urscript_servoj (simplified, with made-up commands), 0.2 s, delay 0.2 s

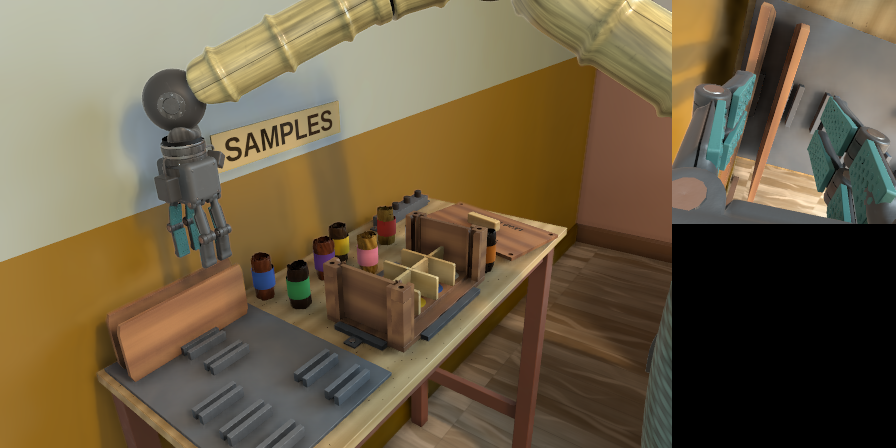R joints 125 -1 49 76 -41 -67 -41, 803 161 158, 0 0 -100, -100 -7 0, 56. Torso joints 505. Camera 125 539 507, 65 -65 -40, -73 -68 -6
servoj([2.1893, -0.0197, 0.8509, 1.3182, -0.7181, -1.1776, -0.7218])
rq_move(128)
set_torso([0.505])

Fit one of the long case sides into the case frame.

servoj([2.1218, -0.0960, 0.8454, 1.2724, -0.7341, -1.1336, -0.6832])
rq_move(187)
